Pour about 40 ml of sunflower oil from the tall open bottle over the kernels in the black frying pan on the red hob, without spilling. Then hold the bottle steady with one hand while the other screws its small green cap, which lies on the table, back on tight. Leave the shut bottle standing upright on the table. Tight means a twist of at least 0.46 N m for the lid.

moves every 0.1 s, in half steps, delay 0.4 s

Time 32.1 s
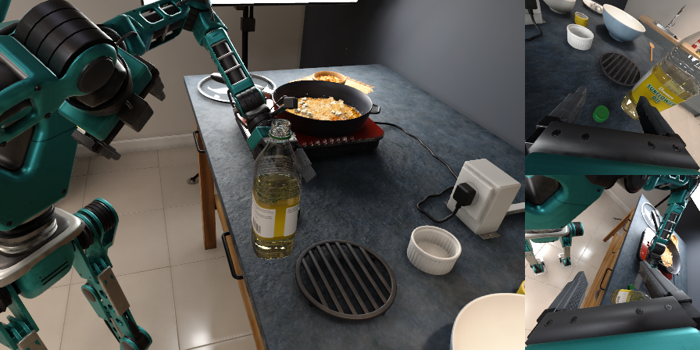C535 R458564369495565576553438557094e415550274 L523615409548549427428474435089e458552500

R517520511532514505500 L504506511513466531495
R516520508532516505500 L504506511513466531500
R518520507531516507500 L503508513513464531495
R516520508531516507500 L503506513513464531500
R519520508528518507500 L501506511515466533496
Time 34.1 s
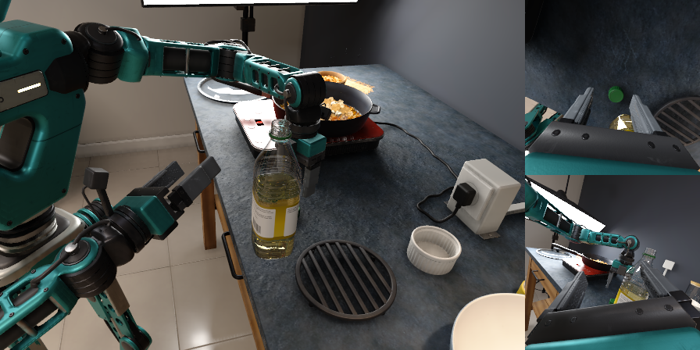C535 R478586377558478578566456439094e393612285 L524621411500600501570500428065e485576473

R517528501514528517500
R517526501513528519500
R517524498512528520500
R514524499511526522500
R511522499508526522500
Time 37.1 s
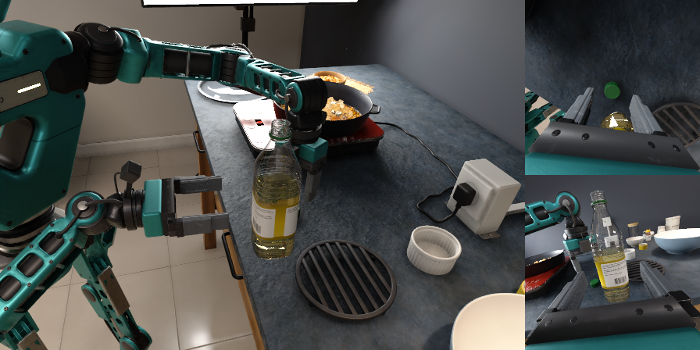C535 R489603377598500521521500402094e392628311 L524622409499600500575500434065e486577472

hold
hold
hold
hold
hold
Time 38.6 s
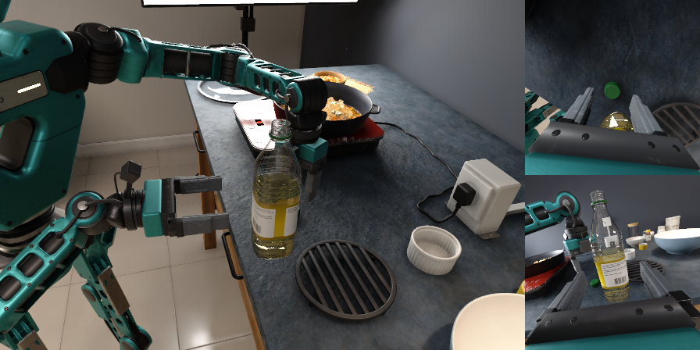C535 R489603377598500521521500402094e392628311 L524622409499600500575500434065e486577472

hold
hold
hold
hold
hold
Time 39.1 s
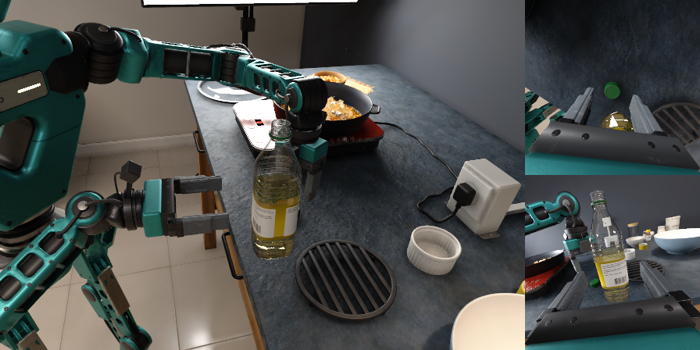C535 R489603377598500521521500402094e392628311 L524622409499600500575500434065e486577472

hold
hold
hold
hold
hold
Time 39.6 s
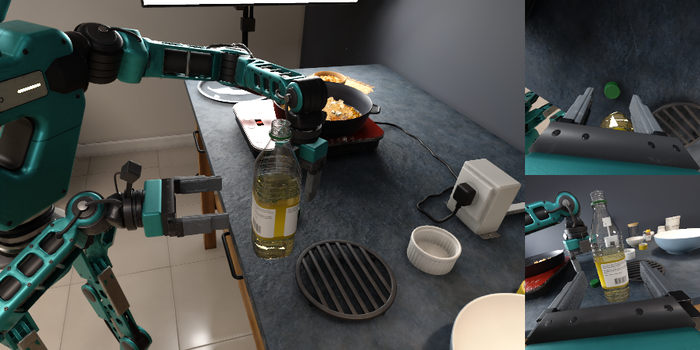C535 R489603377598500521521500402094e392628311 L524622409499600500575500434065e486577472

hold
hold
hold
hold
hold
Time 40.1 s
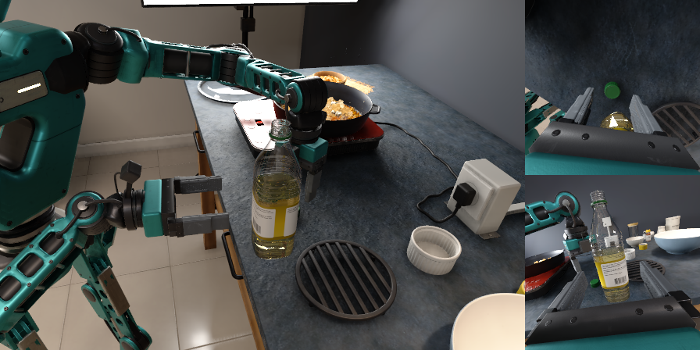C535 R489603377598500521521500402094e392628311 L524622409499600500575500434065e486577472

hold
hold
hold
hold
hold
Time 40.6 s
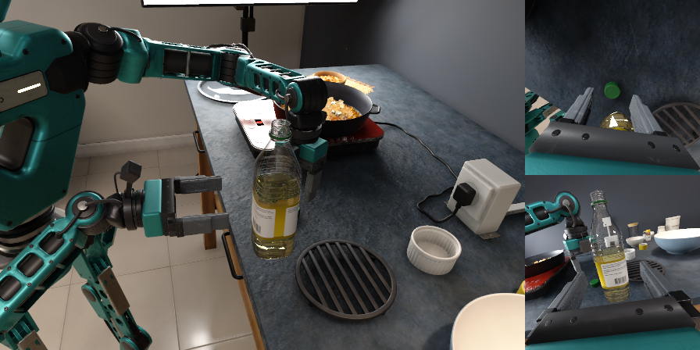C535 R489603377598500521521500402094e392628311 L524622409499600500575500434065e486577472

hold
hold
hold
hold
hold
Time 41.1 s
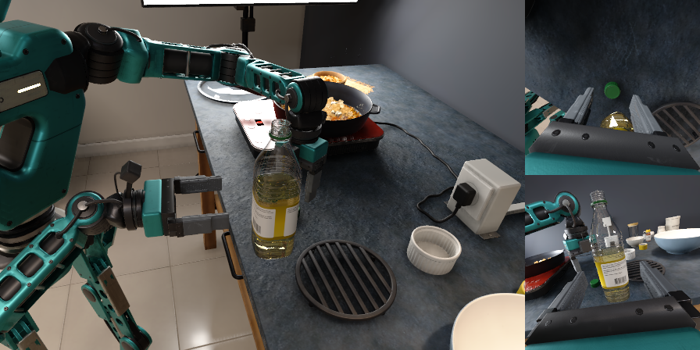C535 R489603377598500521521500402094e392628311 L524622409499600500575500434065e486577472

hold
hold
L498504499
L498510496
L497518495
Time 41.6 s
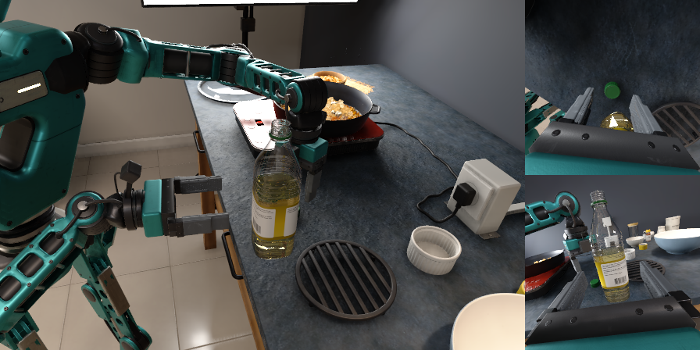C535 R489603377598500521521500402094e392628311 L524622409499600500575500434065e486577472

L497524495
L497530495
L497532495
L497532495
L498528499
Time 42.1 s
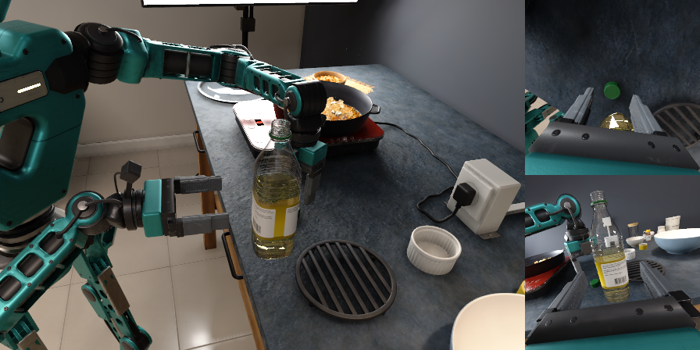C535 R489603377598500521521500402094e392628311 L523625409499600500575500434065e486578471

L500520500
L500514500
L500510500
L500508500
hold
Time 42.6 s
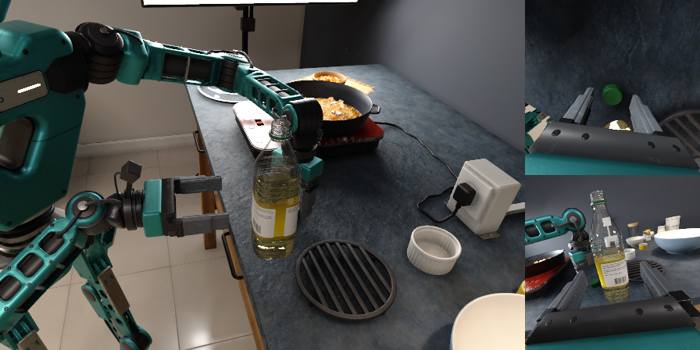C535 R489603377598500521521500402094e392628311 L522633408499600500575501434065e485580471

hold
L500500500500500500495
hold
hold
L500500500500500500495
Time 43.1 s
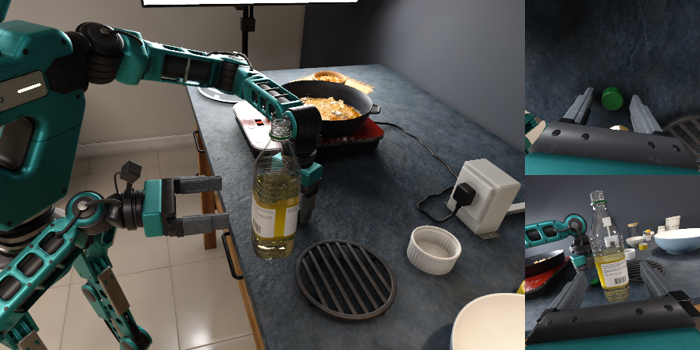C535 R489603377598500521521500402094e392628311 L522635407499600500575500434065e485581471

hold
L500500500500500500495
hold
L500498500500500500495
hold
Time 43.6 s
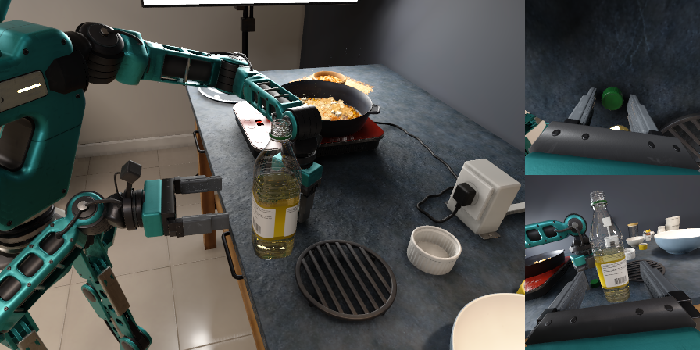C535 R489603377598500521521500402094e392628311 L522635407499600500575500434055e485581471

L500500500500500500495
hold
L500500500500500500495
L500500500
L500500500500500500495
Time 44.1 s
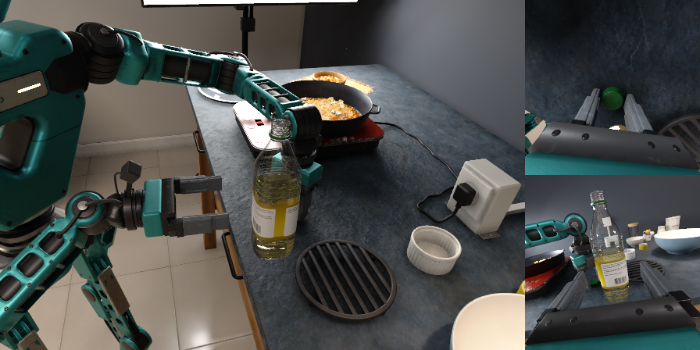C535 R489603377598500521521500402094e392628311 L522635407499600500575500434041e485581471

hold
hold
hold
hold
hold
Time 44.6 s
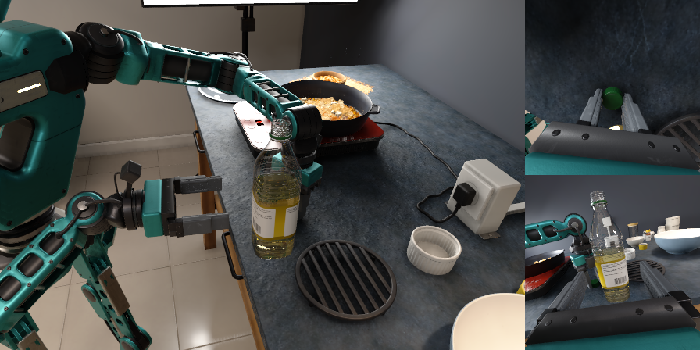C535 R489603377598500521521500402094e392628311 L522635407499600500575500434036e485581471

L500490500
L500478503
R507502504 L502462504
R515502507 L503444505500498500500
R527502512 L503424505500496500500
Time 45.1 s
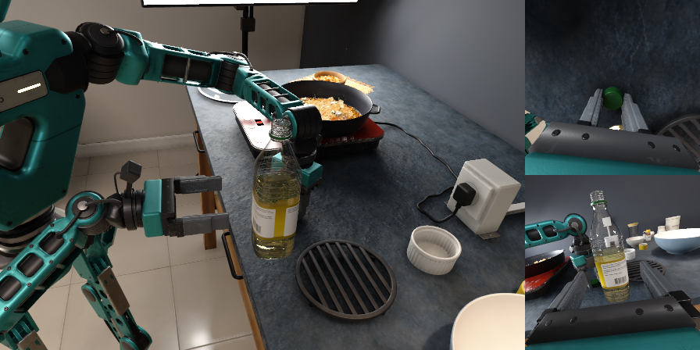C535 R489603377598500521521500402094e392628311 L522635407499600500575501434036e485581471

R541502516 L502410504500496500500
R557504519 L500404503500496500500
R567504519 L502402501500494500500e514456493
R567502516 L501400498500492500500e516440490
R563500515 L500400497500490500500e515436489
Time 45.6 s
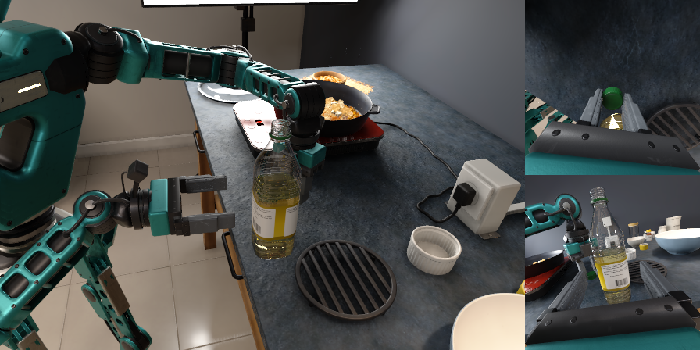C535 R493603379598500521521500402094e396627314 L523619409500600500576500435036e486576471

R555500512 L497402495500490500500e512436489
R546502510 L496406492500490500500e507434485
R533500507 L493410486500488500500e507432482
R522500505 L491414480500486500500e504432480
R513500503 L486424470500486500500e503436474
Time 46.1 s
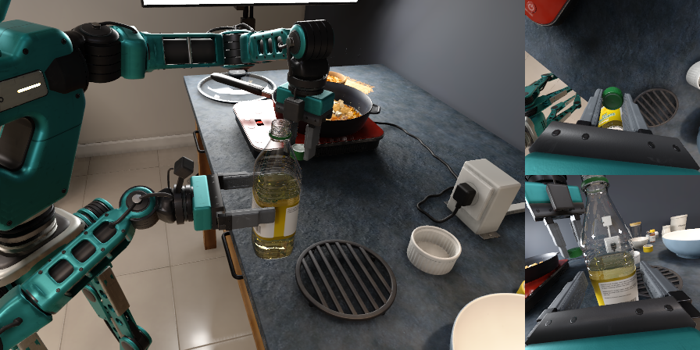C535 R511604383598500521521500402094e408623322 L523592408500600500581500441036e490561469

R509500502500500500495 L482434462500484500500e503440468
L478450451500482500500e502442463
L475464443500482500500e499446463
R500500500500500500495 L471482440500482500500e498452465
R500500500500500500495 L473494442499484502500e497458466
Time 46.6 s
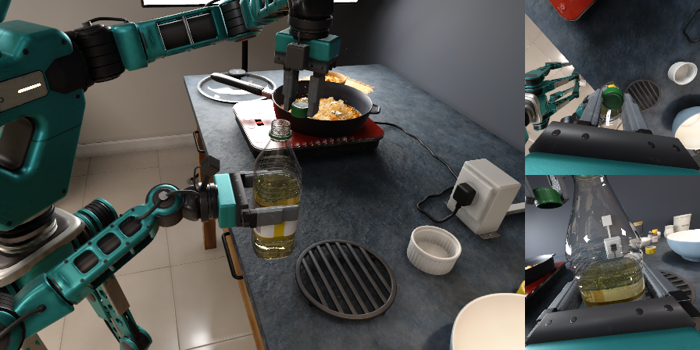C535 R518604385598500521521500402094e412621324 L520569403500600500587500451036e491543463

R500500500500500500495 L478502451499488502500e494464472
R499500502500500500495 L484506463498492499500e494472479
L489506478498494499500e495482491
R499500502500500500495 L496504489e497488495
L498502496
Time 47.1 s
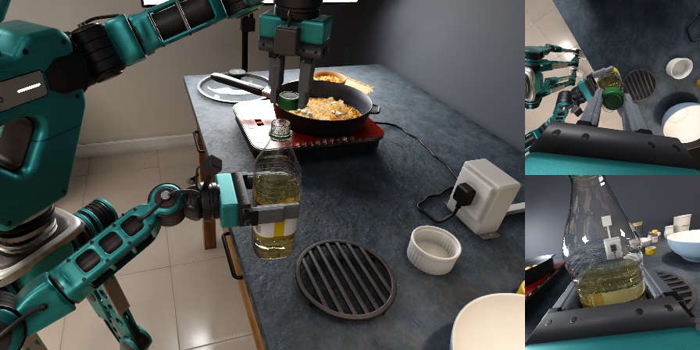C535 R519604385598500521521500402084e412621325 L513563388500600500594500466036e490530453

R499500502500500500495
hold
R499500502500500500505
hold
hold
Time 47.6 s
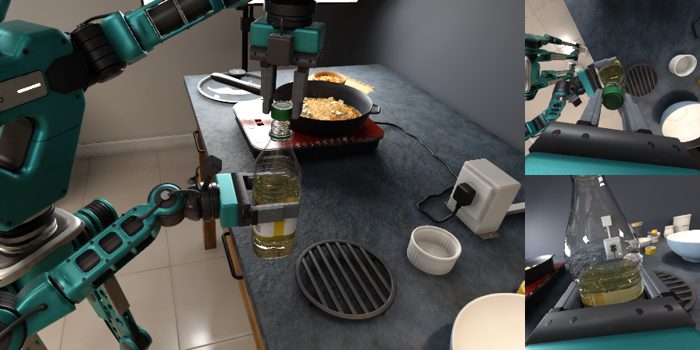C535 R519604385598500521521500402080e412621325 L511564383500600500595500470036e490527451

hold
hold
hold
hold
hold
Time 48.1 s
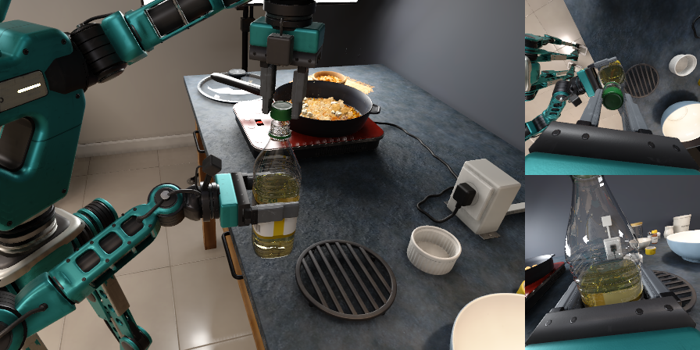C535 R519604385598500521521500402079e412621325 L511564383500600500595500470036e490527451

hold
hold
hold
hold
hold
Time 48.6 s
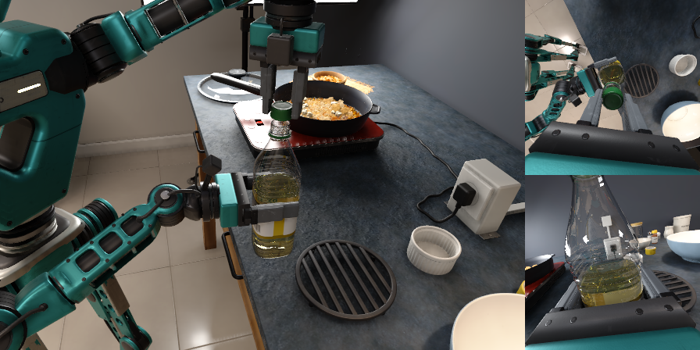C535 R519604385598500521521500402079e412621325 L511564383500600500595500470036e490527451

hold
hold
hold
hold
hold
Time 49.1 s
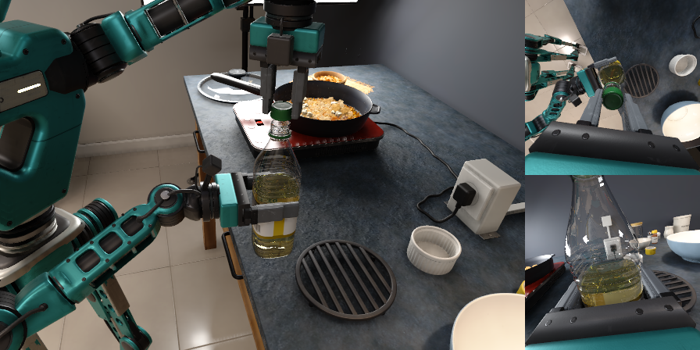C535 R519604385598500521521500402079e412621325 L511564383500600500595500470036e490527451

hold
hold
hold
hold
hold
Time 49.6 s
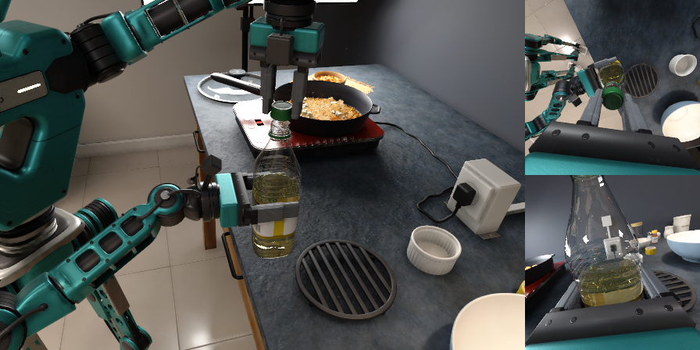C535 R519604385598500521521500402079e412621325 L511564383500600500595500470036e490527451

hold
hold
hold
hold
hold
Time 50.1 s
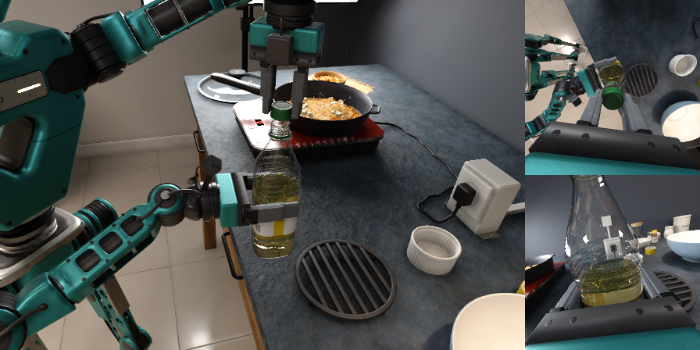C535 R519604385598500521521500402079e412621325 L511564383500600500595500470036e490527451

hold
hold
hold
hold
hold
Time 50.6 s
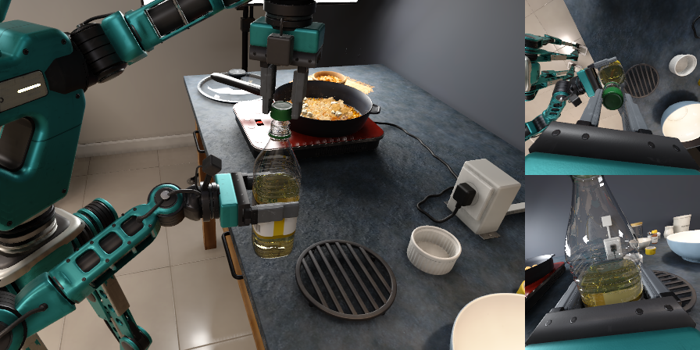C535 R519604385598500521521500402079e412621325 L511564383500600500595500470036e490527451

hold
hold
hold
hold
hold
